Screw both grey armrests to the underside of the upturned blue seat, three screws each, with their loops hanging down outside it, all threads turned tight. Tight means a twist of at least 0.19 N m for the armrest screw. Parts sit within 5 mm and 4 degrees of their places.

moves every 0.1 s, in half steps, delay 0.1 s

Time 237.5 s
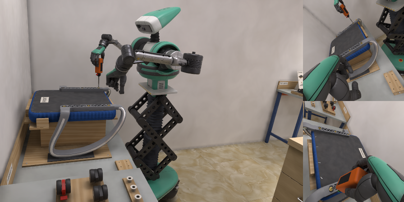C517 R411572675498600499459498409036t515517625i522568626m504569625r488559621l473563610e463556764 L471576510500600500552500415013t517473606i517434607m506457574r490459565l479461559e553535525

R500512500
R502516501
hold
hold
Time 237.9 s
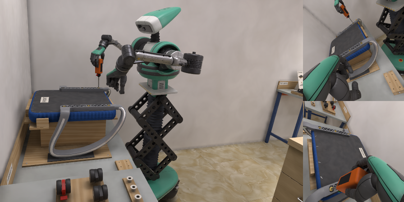C517 R411573675498600499459498409036t513517624i522567626m504569625r488559621l473563610e463556764 L471576510499600500552500415013t517473606i517434607m506457574r490459565l479461559e553535525

hold
hold
Rt504535490i498481494m500488496r501498500
hold
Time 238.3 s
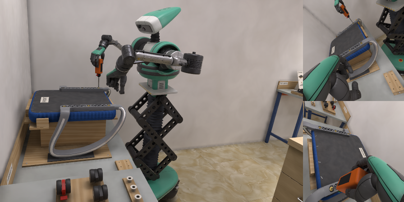C517 R411573675498600499459498409036t513516624i522566625m504568625r488559621l473563610e463556764 L471577510499600500552500415013t517473606i517434607m506457574r490459565l479461559e553535525

hold
R500512500
hold
hold
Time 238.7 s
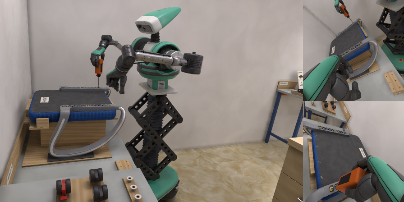C517 R411573675498600499459498409036t514517624i521567626m504568625r488559621l473563610e463556764 L471577510499600500552500415013t517473606i517434607m506457574r490459565l479461559e553535525

hold
hold
hold
hold
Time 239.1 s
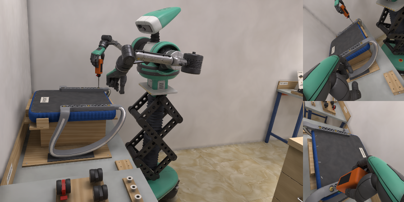C517 R411574675498600499459498409036t514517624i521567626m504568625r488559621l473563610e463556764 L471576510499600500552500415013t517473606i517434607m506457574r490459565l479461559e553535525

R499512502
hold
hold
hold
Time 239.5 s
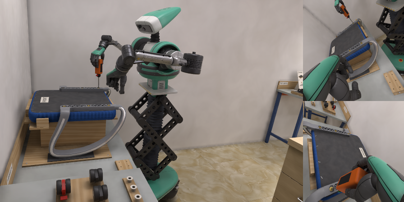C517 R411574675498600499459498409036t514517624i521567626m504568625r488559621l473563610e463556764 L471576510499600500552500415013t517473606i517434607m506457574r490459565l479461559e553535525

hold
hold
R502510501
Rt504535490
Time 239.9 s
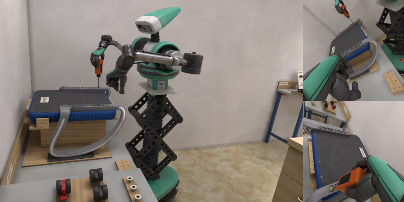C517 R411574675498600499459498409036t514517624i521567626m504568625r488559621l473563610e463556764 L471576510499600500552500415013t517473606i517434607m506457574r490459565l479461559e553535525

R502510501
hold
R500510500
R499510502
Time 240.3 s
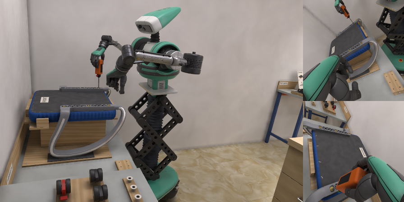C517 R411574675498600499459498409036t515517624i521567626m504568625r488559621l473563610e463556764 L471576510499600500552500415013t517473606i517434607m506457574r490459565l479461559e553535525

hold
hold
R500510500
hold
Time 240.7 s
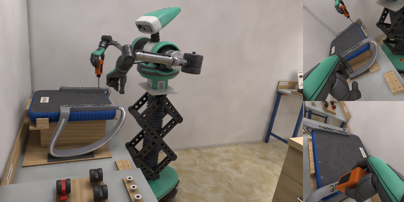C517 R411574675498600499459498409036t515517624i521567626m504568625r488559621l473563610e463557764 L471576510499600500552500415013t517473606i517434607m506457574r490459565l479461559e553535525

hold
hold
R499510502
Rt509535490r500496499
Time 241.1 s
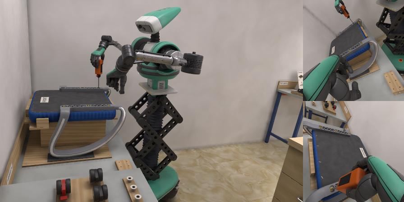C517 R411574675498600499460498408036t510516624i521566625m504569625r488560621l473563610e463556764 L471576510499600500552500415013t517473606i517434607m506457574r490459565l479461559e553535525

hold
Rt516537490i499485495r500495498
hold
Rt523538490r501496498
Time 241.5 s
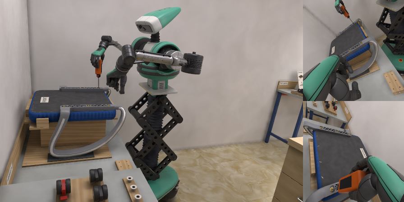C517 R411575675498600498461498408036t503515623i521563625m505569625r487560621l473563610e463557764 L471576510499600500552500415013t517473606i517434607m506457574r490459565l479461559e553535525

hold
Rt525538490r501495498
hold
Rt526539489r500496498
hold
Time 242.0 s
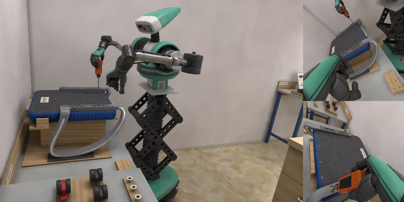C517 R411575675498600498462498408036t505515623i521563625m505569625r487560621l473563610e463557764 L471576510499600500552500415013t517473606i517434607m506457574r490459565l479461559e553535525

hold
R499506502501504498500
R499502502501502498500
R501498503500492500500e501488503
R501494503500482500500e496484503
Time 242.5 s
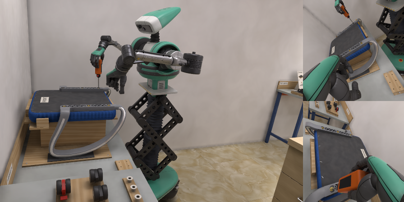C517 R411574675498600498466498406036t507515624i522564625m505569625r487559620l473563610e463555764 L471577510500600500552500415013t517473606i517434607m506457574r490459565l479461559e553535525

R501492503500476500500
R502490501500474500500t522538488i498484494r500499500
R503490499500480500500
R503490499500488500500t518537488i499481493m499486495
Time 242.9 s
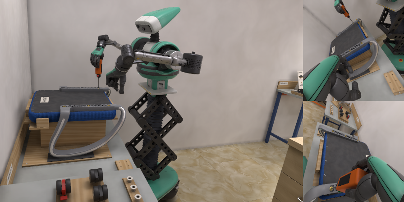C517 R411574676499600498485498401037t515516625i521567626m505569625r487558620l473563610e461552764 L470576510500600500552500415013t517473606i517434607m506457574r490459565l479461559e553535525

hold
hold
hold
R503490499502492501500
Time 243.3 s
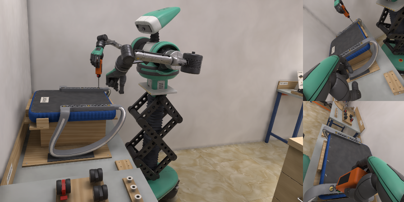C517 R411574676499600498488498401037t517516625i522567626m504569625r487558620l473563610e461551764 L470576510500600500552500415013t517473606i517434607m506457574r490459565l479461559e553535525

R503490499500482500500
R503490499500482500500t512536488i498480493m500488495r501499500
R503490499500490500500
Rt508536489m500489496
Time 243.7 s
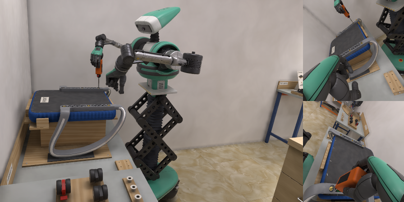C517 R411574675499600498501498400036t521517625i521567626m503568625r488557620l473563610e459548764 L470576510500600500552500415013t517473606i517434607m506457574r490459565l479461559e553535525

hold
Rt506535489r500501500
hold
R502492501502500501500t505535490
R502490501500490500500t504535490r500499500
R502490501500480500500
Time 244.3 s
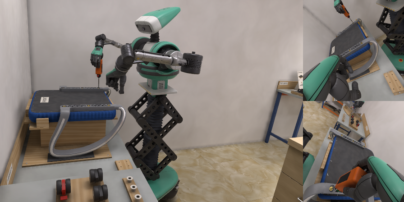C517 R411574676499600498502498400036t521517625i521568626m503568625r488558620l473563610e458547764 L470576510500600500552500415013t517473606i517434607m506457574r490459565l479461559e553535525

R502492501500482500500t502534490
R502494501503488499500t499533490i500478493m501490496r500502501
Rt497533490r500504501
hold
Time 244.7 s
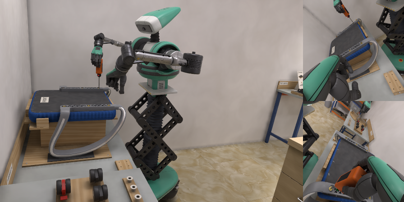C517 R412573676499600498514499401035t523518625i520569626m503567625r488556620l473563610e457543763 L471576510499600500552500415013t517473606i517434607m506457574r490459565l479461559e553535525

Rt496533490r500502501
Rt496533490r500499500
hold
hold
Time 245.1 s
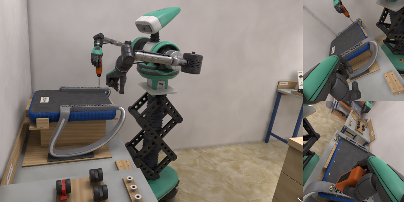C517 R411573676499600499514499401036t519518625i521569626m503568625r488558621l473563610e457543763 L471577510500600500552500415013t517473606i517434607m506457574r490459565l479461559e553535525

Rt498533490m501488495r501500500e499510497
hold
Rt497533490e496522495
R503498499t497533490r500498499
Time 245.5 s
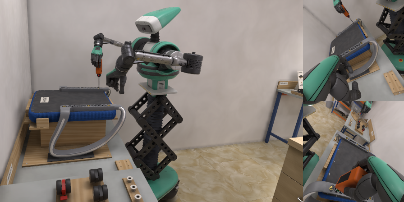C517 R411573676499600498514499401036t518518625i521569626m504569625r488559621l473563610e456544763 L471577510500600500552500415013t517473606i517434607m506457574r490459565l479461559e553535525

Re494534494
R503500499500498500500e491544491
Re489552487
R498492499e491536488
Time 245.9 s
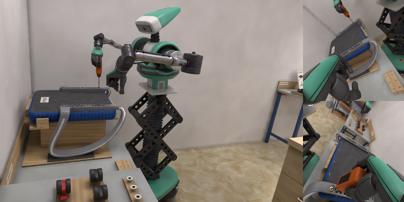C517 R412573676499600498514499401036t516517625i521568626m504569626r488559621l473563610e455551761 L471577510500600500552500415013t517473606i517434607m506457574r490459565l479461559e553535525

R499488497e492520493
R497476485e482482495
R494470469500502500500e468478487
R487468445500508500500e445516460
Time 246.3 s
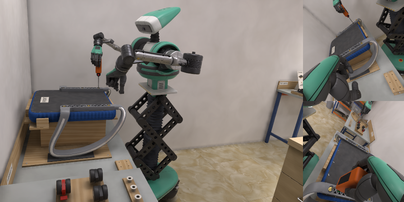C517 R411571674499600498514498401036t515517625i521568626m504569626r488559621l473563610e452555759 L471576510499600500552500415013t517473606i517434607m506457574r490459565l479461559e553535525

R481474419500514500500
R477482398501518503500
R477490389501522503500
R477492386499526502500
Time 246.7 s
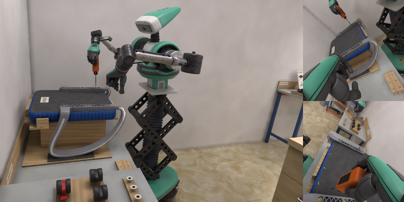C517 R407567657499600499504499400036t515517625i521568626m504569625r488559621l473563610e435562742 L470577510500600500552500415013t517473606i517434607m506457574r490459565l479461559e553535525

R477494386499528502500
R476494388498528503500
R476496388498528503500t499534490r500497499
R476496388498528503500
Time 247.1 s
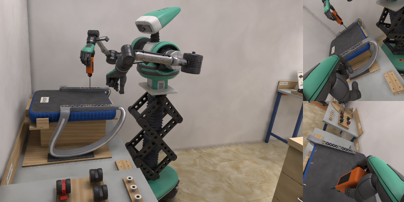C517 R402566634499600499485499401036t515517625i521568626m504569625r488559621l473563610e424564722 L471576510500600500552500415013t517473606i517434607m506457574r490459565l479461559e553535525

R476496388499528502500
R474496387499528502500
R474496387498528503500
R476496388498526503500
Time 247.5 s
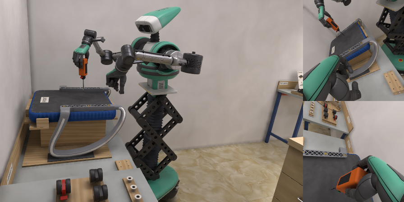C517 R397566610499600500466499406036t514517624i521567626m504569626r487559621l473563610e418561701 L471577510500600500552500415013t517473606i517434607m506457574r490459565l479461559e553535525

R476496388498526503500
R474496387498528503500
R474496387498528503500e506458403
R474496391497526501500e512454404
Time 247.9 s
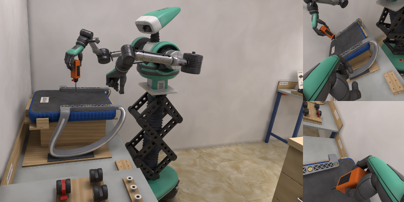C517 R393566590497600500451499413036t514517624i521567626m504569626r487559621l473563610e418557685 L471577510500600500552500415013t517473606i517434607m506457574r490459565l479461559e553535525

R475498397497526501500e524458404
R477504409497520501500e531466412
R483506424498514503500e529462431
R486510447e522470457
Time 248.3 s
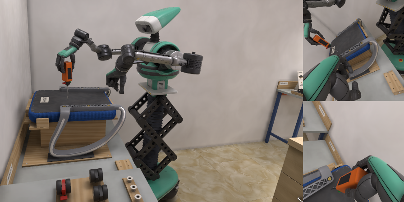C517 R388566566497600500437499423036t514517624i521567626m504569626r487559621l473563610e424546662 L471576510500600500552500415013t517473606i517434607m506457574r490459565l479461559e553535525

R491508467e513478473
R493506484e506488490
hold
hold
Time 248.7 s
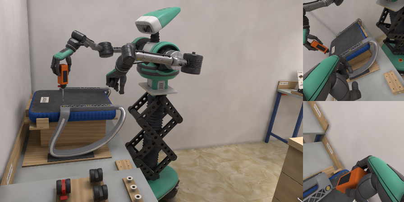C517 R386569560497600500435498424036t514517624i521567626m504569626r487559621l473563610e426543658 L471577510500600500552500415013t517473606i517434607m506457574r490459565l479461559e553535525

hold
R504498500498502499500
R506500497e500494504
R509504496e500494504
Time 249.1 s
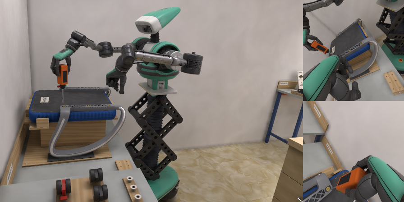C517 R387569560497600499435497424036t514517624i521567626m504569626r487559621l473563610e425543658 L471577510499600500552500415013t517473606i517434607m506457574r490459565l479461559e553535525

R509504496497500501500e497494505
R508506498e495494504
R504502500e496494503
R502500501t502534490i499480493r501497499e499496502
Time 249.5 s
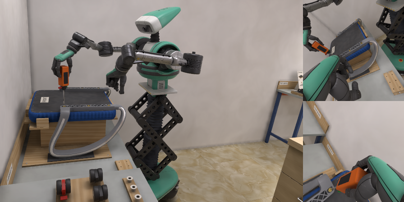C517 R388570559497600498435496424036t514517624i521567626m504569626r487559621l473563610e425542659 L471577510500600500552500415013t517473606i517434607m506457574r490459565l479461559e553535525

Re500496500
hold
hold
hold
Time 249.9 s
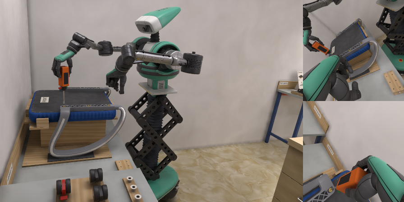C517 R389570559497600498435496424036t514517625i521567626m504569625r488559621l473563610e425541659 L471577510500600500552500415013t517473606i517434607m506457574r490459565l479461559e553535525

R502498501502500501500e500490500
R502502501e499488502
R502506501e498490503
R502512501e497496501
R501512503e496496503
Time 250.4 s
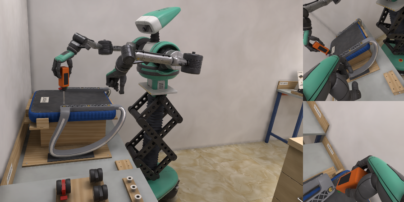C517 R389572559496600499435497424036t514517625i521567626m504569625r488559621l473563610e425540660 L471577510500600500552500415013t517473606i517434607m506457574r490459565l479461559e553535525

R501510503e496492503
R499512502e498496503
hold
R497512501
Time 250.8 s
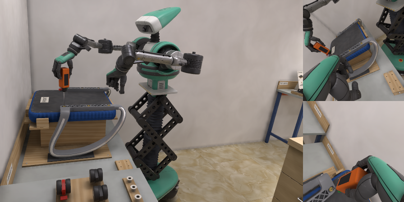C517 R389573559496600498435496424036t514517624i521567626m504569625r488559621l473563610e424538660 L471576510499600500552500415013t517473606i517434607m506457574r490459565l479461559e553535525

hold
hold
hold
hold
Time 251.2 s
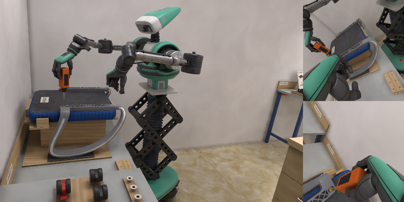C517 R389573559496600498435496424036t514517624i521567626m504568625r488559621l473563610e424538660 L471576510499600500552500415013t517473606i517434607m506457574r490459565l479461559e553535525

hold
hold
hold
hold
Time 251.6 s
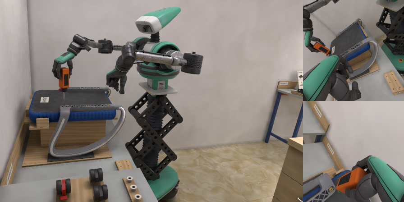C517 R389573559496600498435496424036t514517624i521567626m504568625r488559621l473563610e424538660 L471576510499600500552500415013t517473606i517434607m506457574r490459565l479461559e553535525

Re499494502
hold
R499510502t503535490e498490503
R499512502e497490501
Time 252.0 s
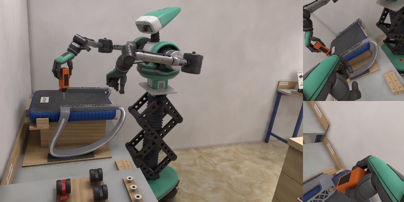C517 R389573559496600498435496424036t514517624i521567626m504568625r488559621l473563610e424537661 L471576510499600500552500415013t517473606i517434607m506457574r490459565l479461559e553535525

Re498490503
hold
Re499494502
hold
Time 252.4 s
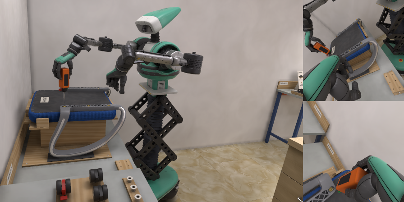C517 R389573559496600498435496424036t514517624i521567626m504568625r488559621l473563610e424534661 L471576510499600500552500415013t517473606i517434607m506457574r490459565l479461559e553535525

R497512501
hold
hold
hold
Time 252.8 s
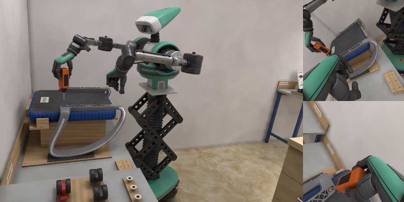C517 R389573559496600498435496424036t514516624i521567626m504568625r488559621l473563610e424534661 L471576510499600500552500415013t517473606i517434607m506457574r490459565l479461559e553535525

hold
hold
R500512500
hold
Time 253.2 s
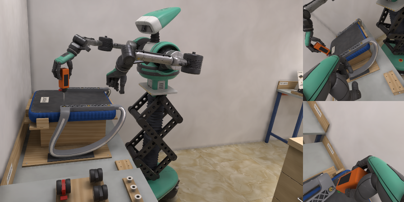C517 R389573559496600499435496424036t514516624i521567626m504568625r488559621l473563610e424534661 L471576510499600500552500415013t517473606i517434607m506457574r490459565l479461559e553535525

hold
hold
hold
hold
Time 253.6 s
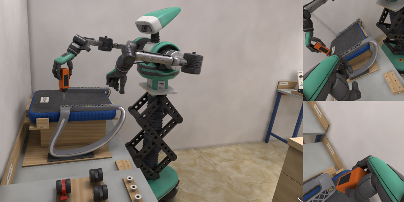C517 R389573559496600498435496424036t514516624i521567626m504568625r488558621l473563610e424534661 L471576510499600500552500415013t517473606i517434607m506457574r490459565l479461559e553535525

R499512502
hold
hold
hold
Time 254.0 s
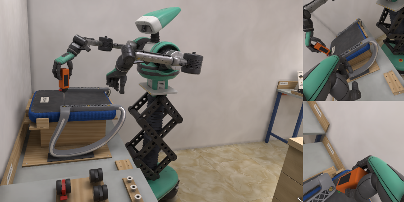C517 R389574559496600498435496424036t514516624i521567626m504568625r488558621l473563610e424534661 L471576510499600500552500415013t517473606i517434607m506457574r490459565l479461559e553535525

hold
hold
hold
hold
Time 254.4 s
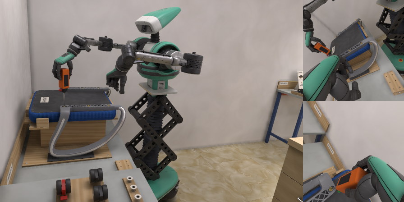C517 R389574559496600498435496424036t514516624i521567626m504568625r488558621l473563610e424534661 L471576510499600500552500415013t517473606i517434607m506457574r490459565l479461559e553535525

hold
hold
hold
hold
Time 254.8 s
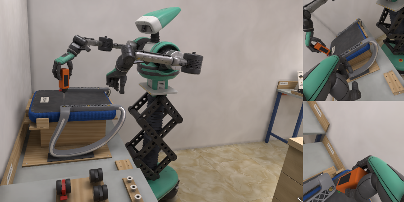C517 R389574559496600498435496424036t514516624i521567626m504568625r488558621l473563610e424534661 L471576510499600500552500415013t517473606i517434607m506457574r490459565l479461559e553535525

hold
hold
hold
hold
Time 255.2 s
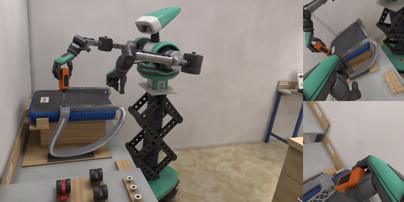C517 R389574559496600498435496424036t514516624i521567626m504568625r488558621l473563610e424534661 L471576510499600500552500415013t517473606i517434607m506457574r490459565l479461559e553535525

hold
hold
hold
hold
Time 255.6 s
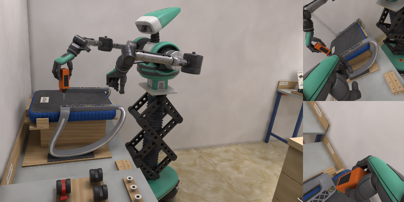C517 R389574559496600498435496424036t514516624i521567626m504568625r488559621l473563610e424534661 L471576510499600500552500415013t517473606i517434607m506457574r490459565l479461559e553535525

hold
hold
Rt509535491i499482494r500495498
Rt514536491i499484495
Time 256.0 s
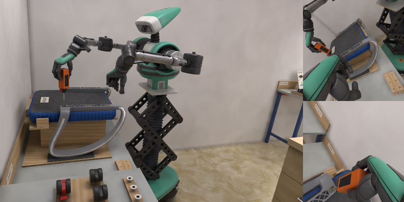C517 R389574559496600498436496423036t505516624i521564625m505570625r488560621l473563610e424534661 L471576510499600500552500415013t517473606i517434607m506457574r490459565l479461559e553535525

Rt518537491i499486496
Rt522537490r501495498
Rt523538490
R496510503t524538490i499487495
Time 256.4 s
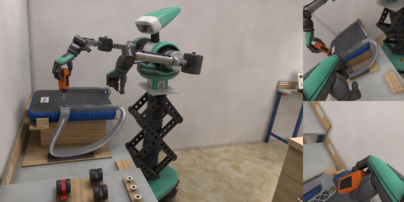C517 R389574558496600498437496423036t503516623i521563625m505570625r487560621l473563610e424534662 L471576510499600500552500415013t517473606i517434607m506457574r490459565l479461559e553535525

R496510503t525538489
Rt526539489
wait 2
R496506503t526539489
R496502503503504499500
R496498503503496499500
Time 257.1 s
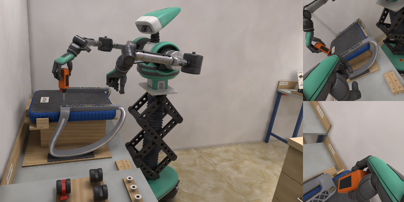C517 R389574559496600498438496422036t505515624i522563625m505570625r487559621l473563610e424534662 L471576510499600500552500415013t517473606i517434607m506457574r490459565l479461559e553535525

R499494502501486498500
R499490502500476500500
R500490500500470500500
R503490499498466499500t521538488i498484495r500498499
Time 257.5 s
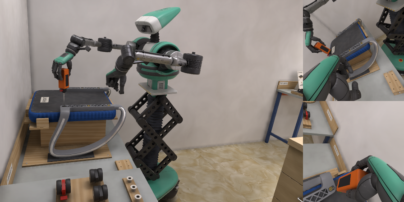C517 R389574559497600499453497412037t512516625i522565625m505569625r488557620l473563610e423536663 L470577510500600500552500415013t517473606i517434607m506457574r490459565l479461559e553535525

R503490499498466499500i498482494r500500501
R504490500500464500500
R504490500500464500500t512536488i498480493r500502501e506494490
R504490500500468500500t509535489m500489496r500504501e508486490
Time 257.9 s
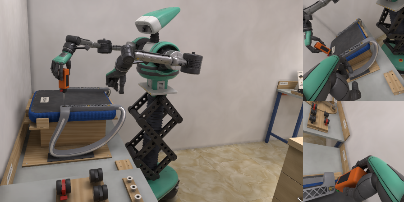C517 R389574559497600498479497402036t523517625i521568626m504567625r488557621l473563610e423538662 L470577510500600500552500415013t517473606i517434607m506457574r490459565l479461559e553535525

R504488500498476499500t505534489e506484485
R504488500500486500500t502534490r500501500e507488492
R503488502500494500500t499534490m500492497r500498499e503488495
Rt497534490r500497499e501490498
